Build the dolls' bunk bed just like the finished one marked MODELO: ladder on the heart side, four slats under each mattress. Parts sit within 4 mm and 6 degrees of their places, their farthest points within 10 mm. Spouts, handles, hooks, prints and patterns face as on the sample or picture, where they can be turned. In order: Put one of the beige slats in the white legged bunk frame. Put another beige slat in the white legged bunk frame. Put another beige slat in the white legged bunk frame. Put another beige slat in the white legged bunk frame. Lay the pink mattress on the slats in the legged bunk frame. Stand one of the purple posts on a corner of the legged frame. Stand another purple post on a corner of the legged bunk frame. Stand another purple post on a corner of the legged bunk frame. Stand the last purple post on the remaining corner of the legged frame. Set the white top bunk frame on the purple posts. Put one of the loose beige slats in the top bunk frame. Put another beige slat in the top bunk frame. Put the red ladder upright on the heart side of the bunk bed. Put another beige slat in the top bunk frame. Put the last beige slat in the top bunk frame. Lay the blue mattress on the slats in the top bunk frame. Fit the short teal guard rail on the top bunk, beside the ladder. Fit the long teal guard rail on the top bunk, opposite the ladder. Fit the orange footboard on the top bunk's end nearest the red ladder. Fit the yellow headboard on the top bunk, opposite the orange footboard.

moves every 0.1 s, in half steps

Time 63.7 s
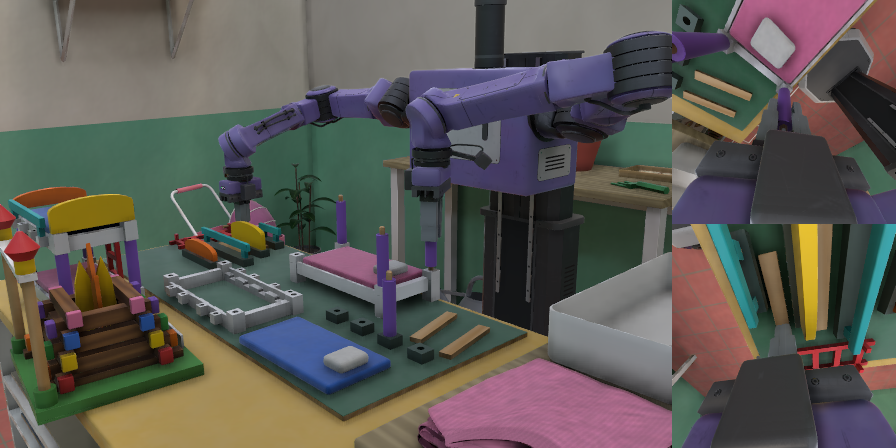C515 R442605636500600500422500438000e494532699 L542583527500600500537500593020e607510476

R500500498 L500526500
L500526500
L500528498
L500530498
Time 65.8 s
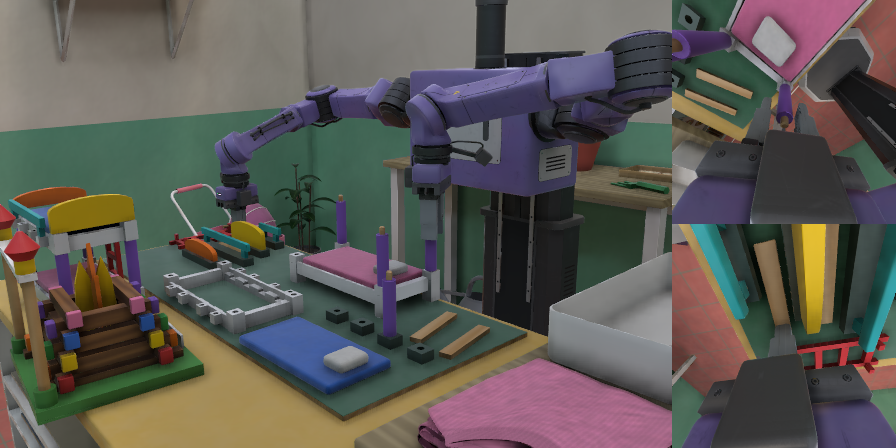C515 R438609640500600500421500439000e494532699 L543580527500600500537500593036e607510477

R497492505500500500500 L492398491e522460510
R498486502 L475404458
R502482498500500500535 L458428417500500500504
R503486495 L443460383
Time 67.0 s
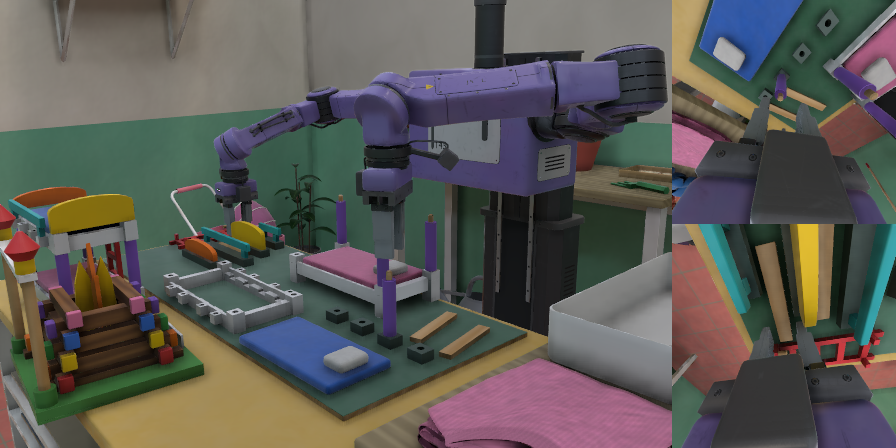C515 R438607640500600500421500439035e495533699 L519576481501600500538499592040e603514476

hold
L500508498
hold
L500502500
hold
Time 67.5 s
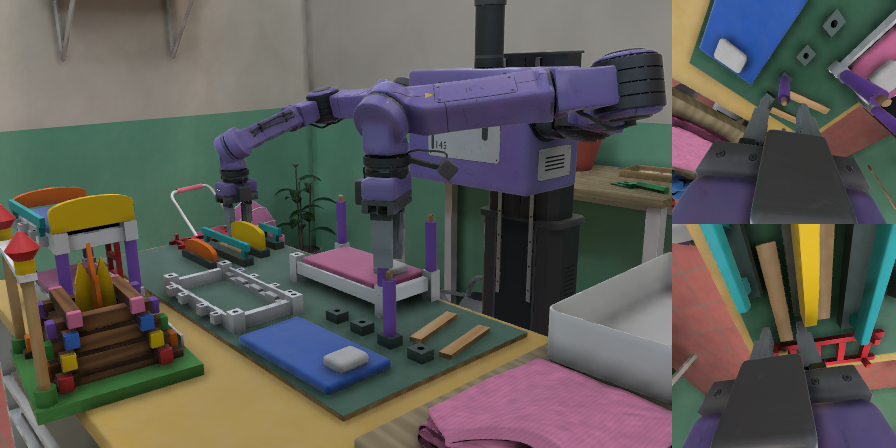C515 R438607640500600500421500439035e495533699 L519578480500600500538500592040e602515476

hold
R502500502
R503498504
hold
hold
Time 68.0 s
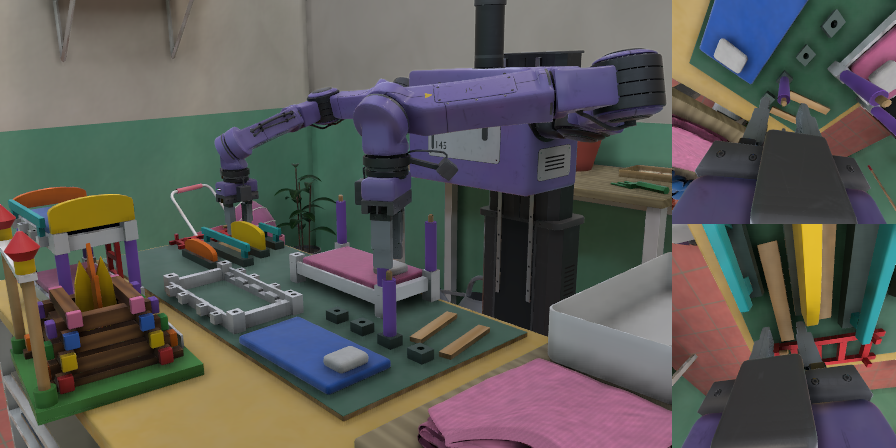C515 R438607641500600500421500439035e495533700 L519578480500600500538500592040e602515476

hold
L500524500
L502548500
L502570500
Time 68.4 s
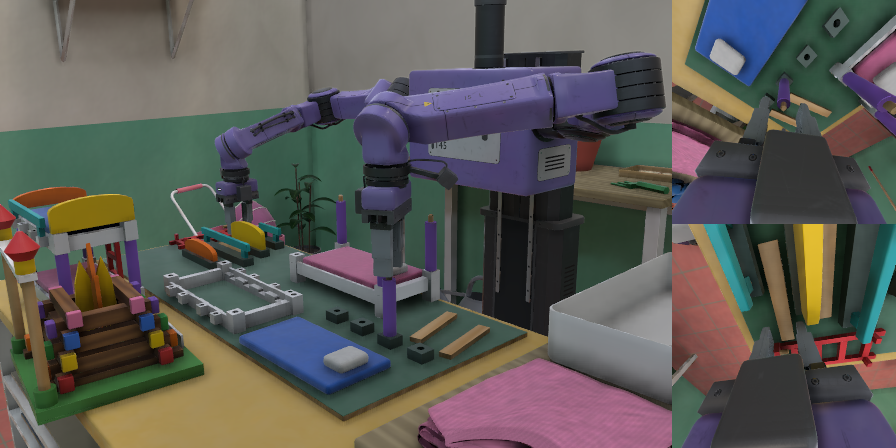C515 R439607641500600500421500439035e495533700 L519583480500600500538500592040e602517476

L500576500e495532497
L500566500e495532497
L500548500
L502526500
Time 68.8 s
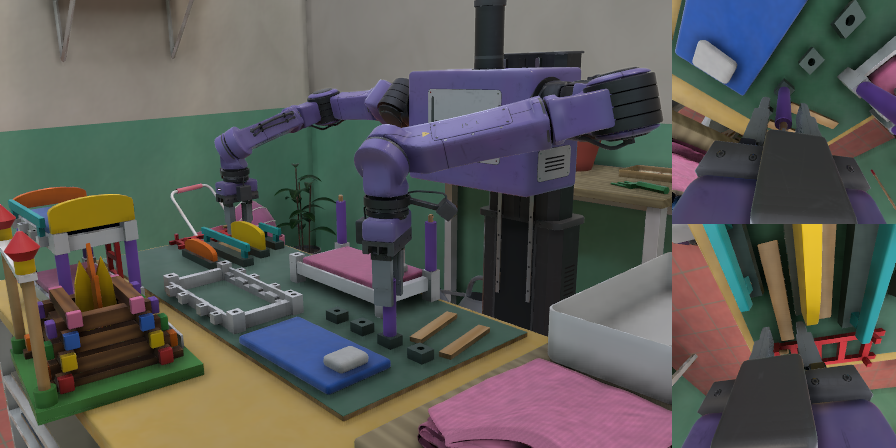C515 R438606641500600500421500439035e495534700 L519594480500600500538500592040e601522475

L500512500500500500460
hold
L500500500
hold
L500496500
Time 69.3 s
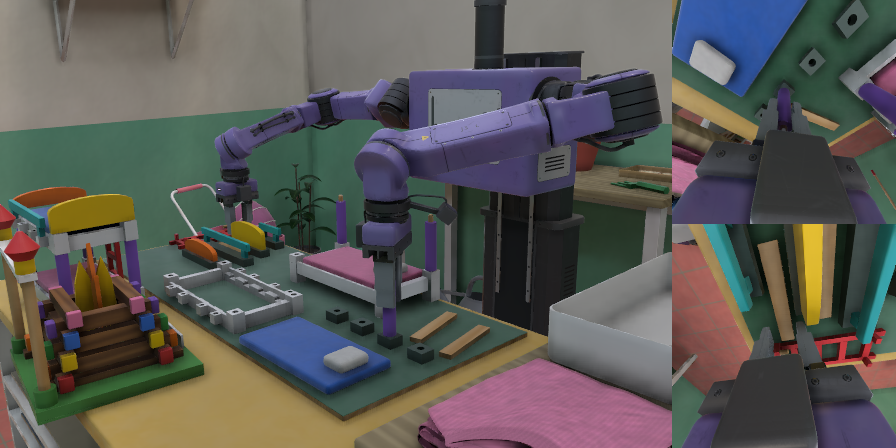C515 R438607641500600500421500439035e495534700 L519595480500600500538500592020e601522475

L500478500
L499454504500502500500
L488432523500512500500
L476422550500526500500e479474508
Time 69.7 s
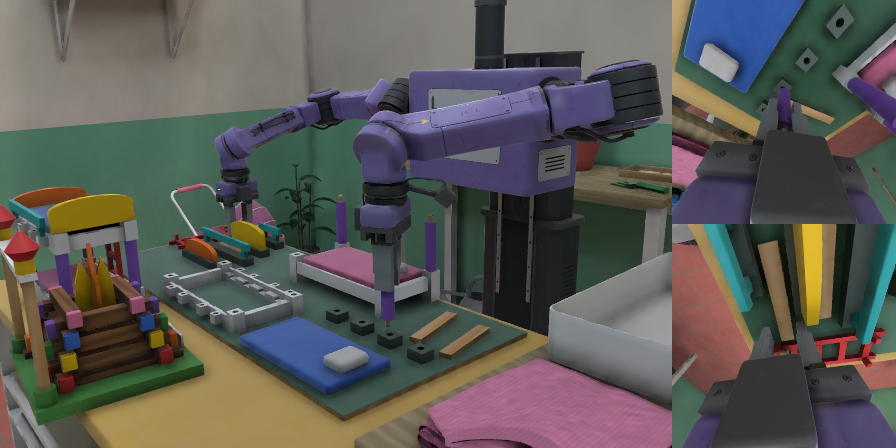C515 R439606641500600500421500439035e495534700 L518587482500600500542500591020e601519476

L458430582500546500500
L445446609500562500500
L438464625500572500500
L435472632500574500500e414494536
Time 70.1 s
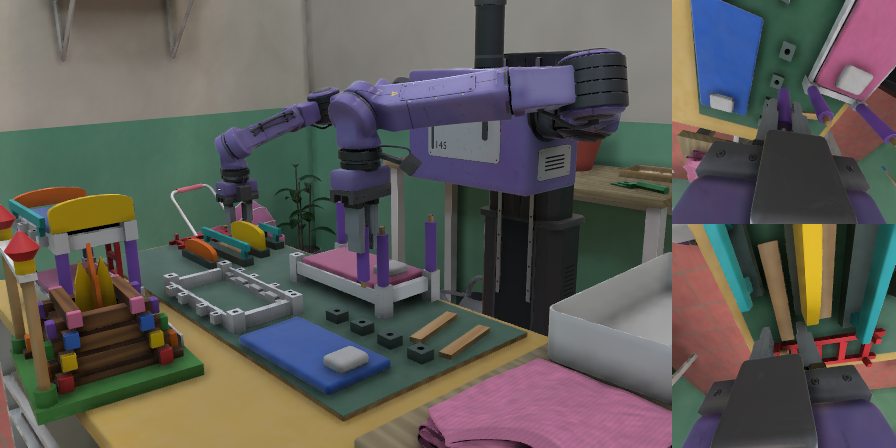C515 R438607641500600500421500439035e495533700 L509577501500600499572500570020e591515479

L433478632500574502500e411500543
L434484634502574502500e408508550
L434488634502576502500e408510558
L434490634500576500500e406514569
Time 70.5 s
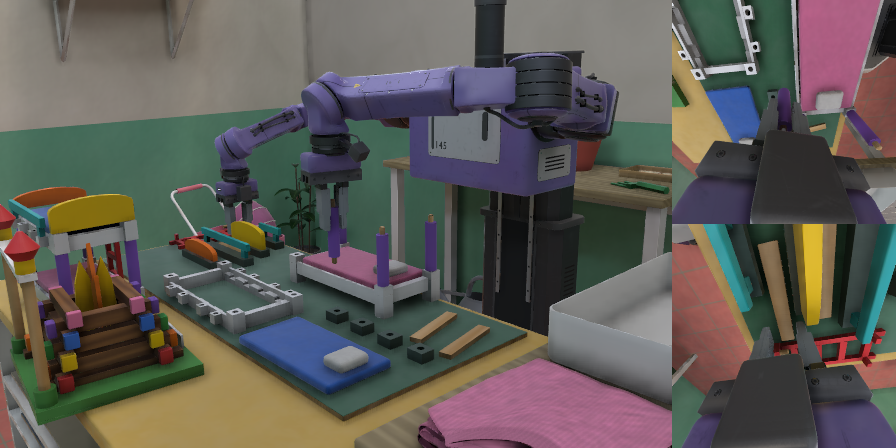C515 R438607641500600500421500439035e495533700 L497574524500600500595500531020e575515488

L434494634500576500500e406516579
L434498634500576502500e410522586
L434502634502574502500e419524592
L438510625500570502500e423530600
